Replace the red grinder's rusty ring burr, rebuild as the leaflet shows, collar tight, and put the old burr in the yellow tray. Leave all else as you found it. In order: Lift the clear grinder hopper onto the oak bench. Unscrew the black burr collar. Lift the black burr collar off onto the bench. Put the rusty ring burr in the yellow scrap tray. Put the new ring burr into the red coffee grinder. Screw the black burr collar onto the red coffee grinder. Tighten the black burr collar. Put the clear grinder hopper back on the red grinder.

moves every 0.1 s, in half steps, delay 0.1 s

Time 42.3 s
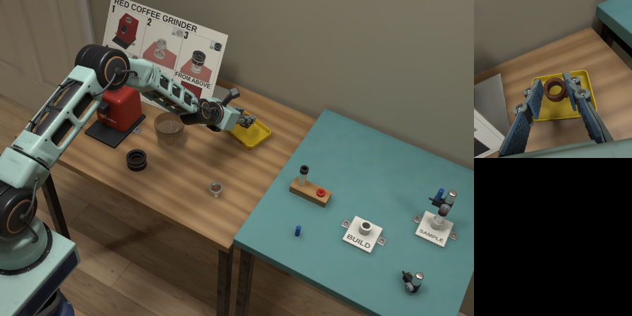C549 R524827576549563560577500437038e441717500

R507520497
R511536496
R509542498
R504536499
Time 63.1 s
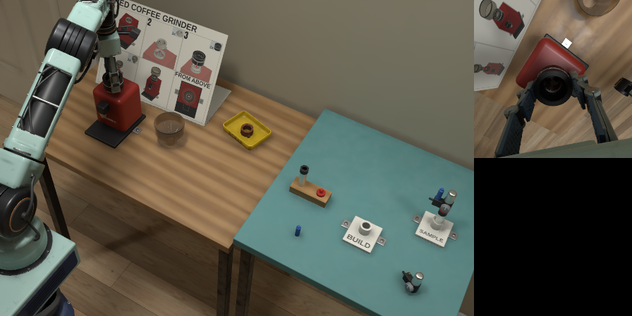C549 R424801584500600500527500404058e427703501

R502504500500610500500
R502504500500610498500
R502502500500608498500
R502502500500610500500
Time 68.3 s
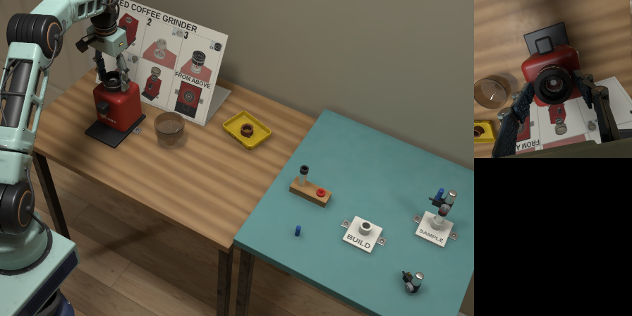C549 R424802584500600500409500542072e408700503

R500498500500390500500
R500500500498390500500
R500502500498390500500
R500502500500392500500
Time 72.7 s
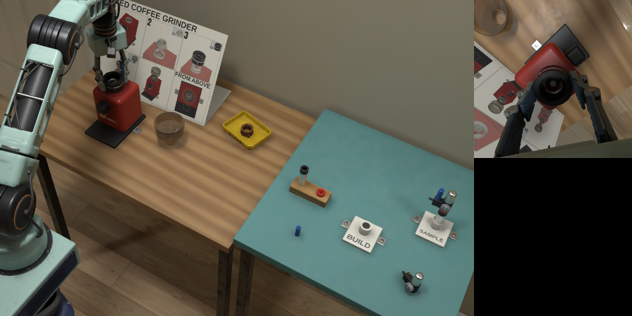C549 R424802584499600499411499454058e418701502

R502500502500604498500
R502500502500606498500
R502500502500604498500
R502500502500606498500
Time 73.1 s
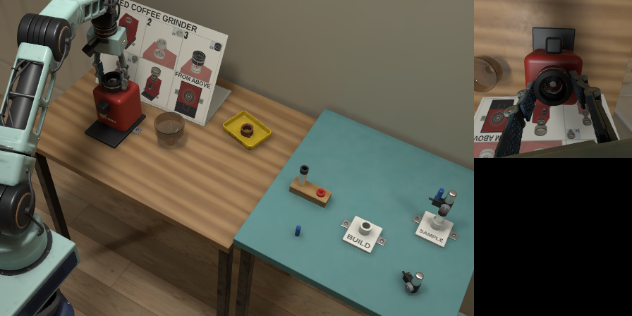C549 R424802583499600500402499521058e413701503

R502500502500604498500
R502500502500604498500
R502500502500604498500
R502500502500606498500
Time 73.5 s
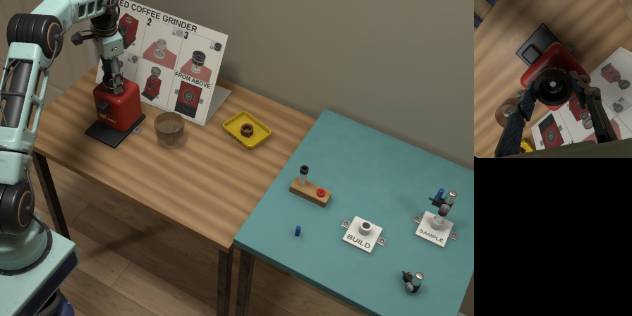C549 R424802583499600500455499589058e408700503

R504500501498608498500
R504500501498608498500
R504500501498604498500
R504500501498604500500
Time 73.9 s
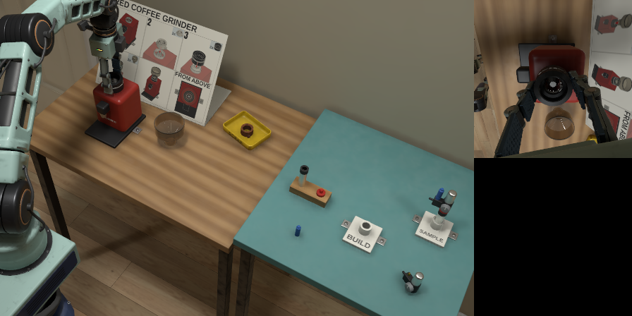C549 R424802584499600501534499594058e403701504

R504500501498604500500
R504500501498604500500
R504500501500598500500
R504500501500588500500
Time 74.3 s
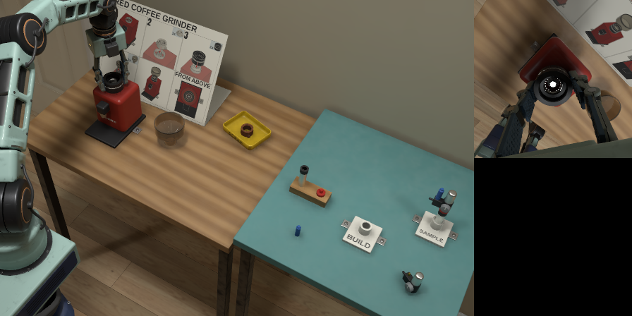C549 R424802584500600501590500543058e398703505

R504500501500574500500
R504500501500560500500
R504500501500552500500
R502500498500548498500
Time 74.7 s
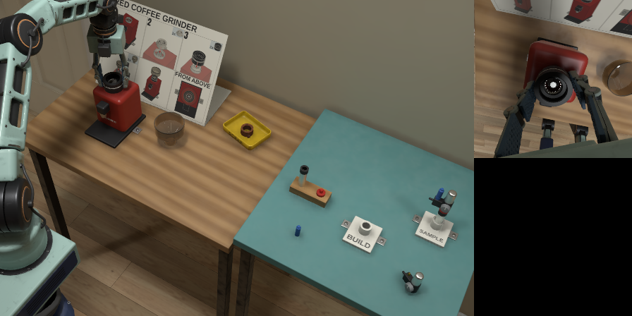C549 R424802584500600500600500495059e395704506

R502500498500538498500
R502500498500526500500
hold
hold
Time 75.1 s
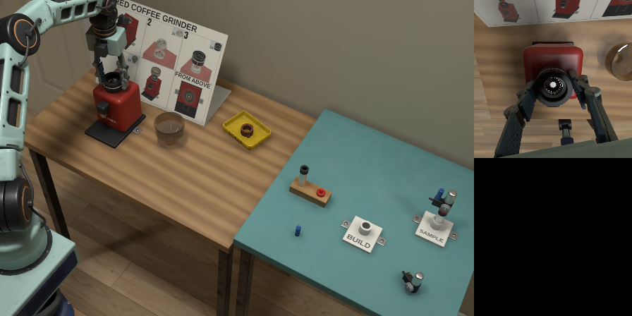C549 R424802584500600500597500475058e394705506

R502500498500506500514
hold
hold
hold
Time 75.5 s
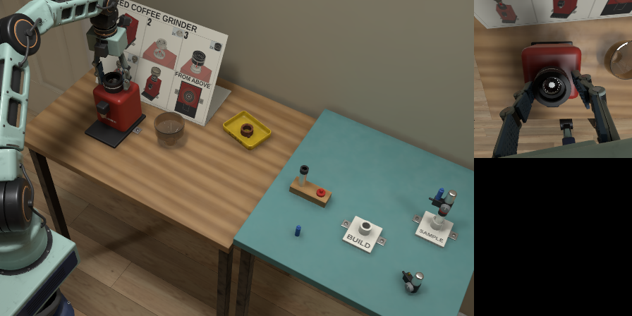C549 R425802584500600500596500473072e394705506

hold
hold
hold
R500482500500500500540
R500460500500502500540
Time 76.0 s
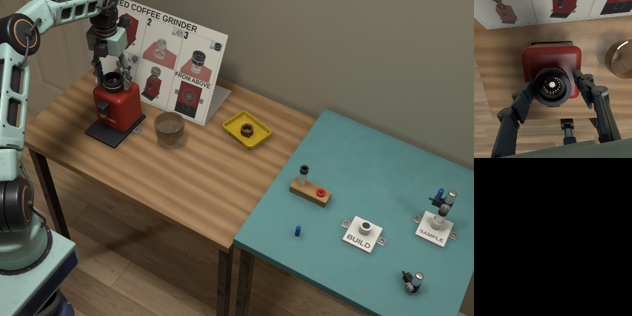C549 R425802584500600500596500472073e393705506

R507434497507512497540e481466480
R514424490511522496540e457460471
R531442477517532495532e442464471
R549474467520538492500e436474472
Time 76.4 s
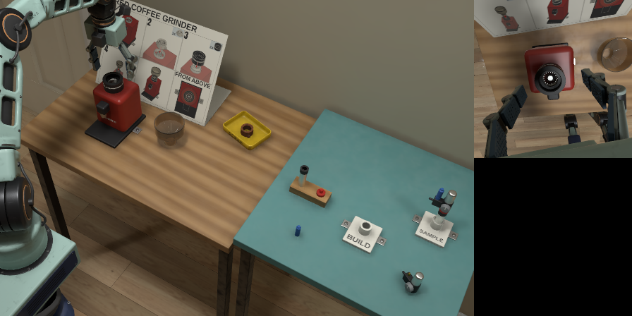C549 R426790583502600505593500464106e389698502

R558500464523540488500e431488477
R555512468525538486500e428502480
R553520467526532481500e437502480
R557528466527528475500
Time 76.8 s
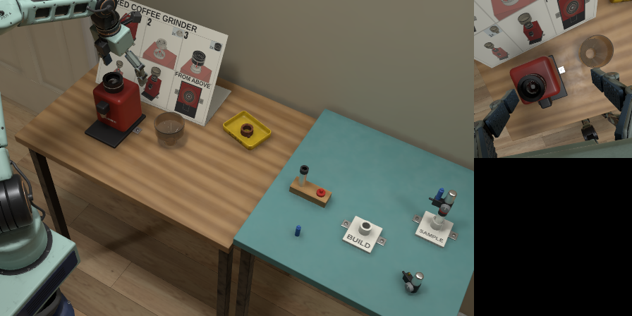C549 R437788576512597520579503439124e375695497

R560536465530514471500
R559542466530498469500
R546536472521492475500
R524520480511492486500
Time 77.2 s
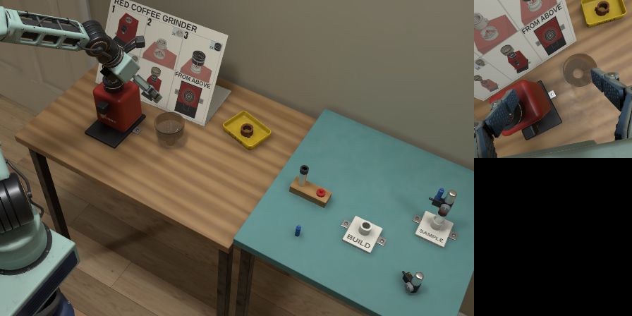C549 R450795568533586539573503431124e371690491

R510512492507492493500e553468488
R509512494505492495500e538484495
R512518488503492494500e515504507
R515520487503492494500
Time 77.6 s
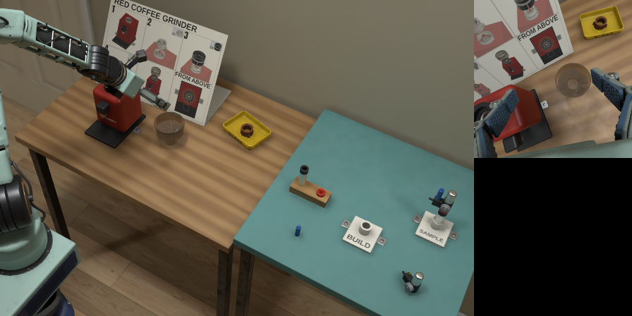C549 R454799566537580547577502436124e382683488

R511512494505492493500
R511508496507492493500
R515510495509490494500
R529534489512482490500
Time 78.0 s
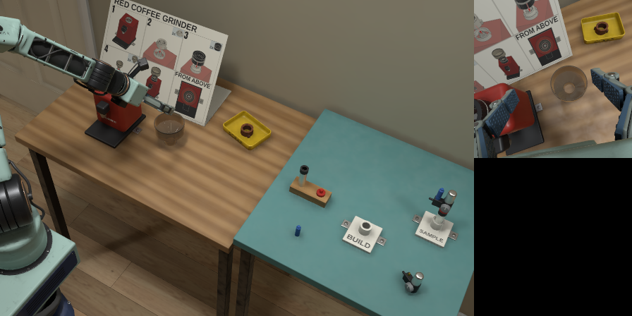C549 R457802563538576552580501441124e374691493

R539556485517472487500
R536556491517474487500
R523542498512486492500
R508526501
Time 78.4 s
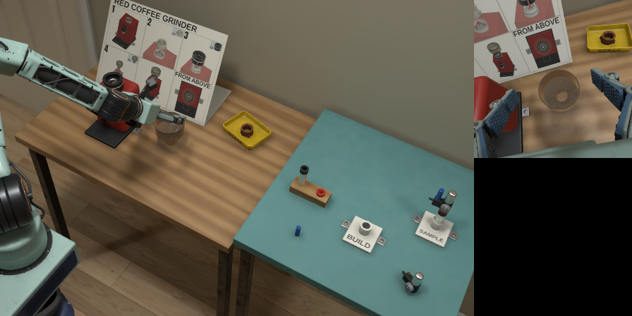C549 R464811561534568566589500455124e370713504

hold
R500502500
hold
R500502500500500500481
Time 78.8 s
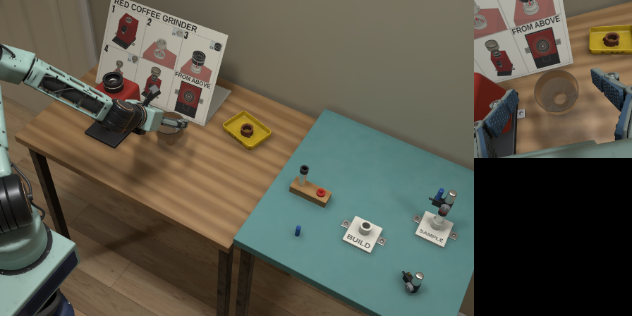C549 R465815561533566568590500456124e371718507

R502518502e499520506
R503540507e502540513
R504556511e507552516
R508560514e509558516
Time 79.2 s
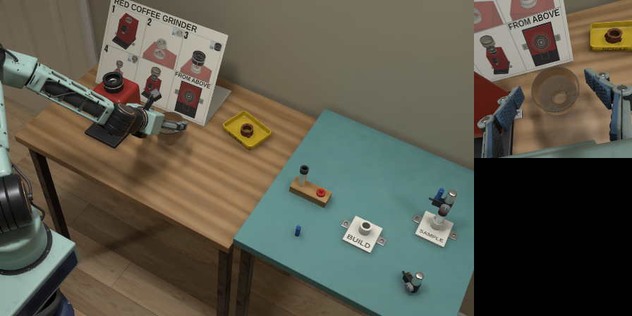C549 R465821562533566568590500456105e371723508

R506552511
R504534509
R501516504
R500506500
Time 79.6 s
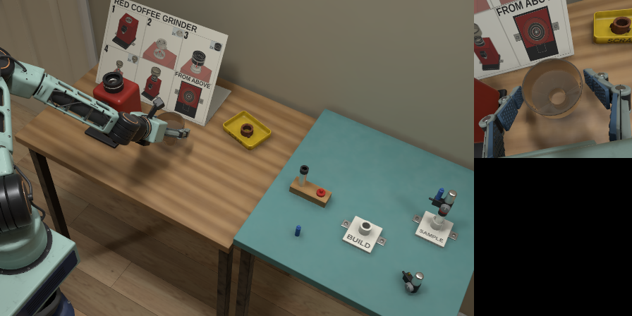C549 R467830565533566568590500456105e373732511

hold
hold
R500500500500500500460
R500500500500500500460
R500500500500500500460
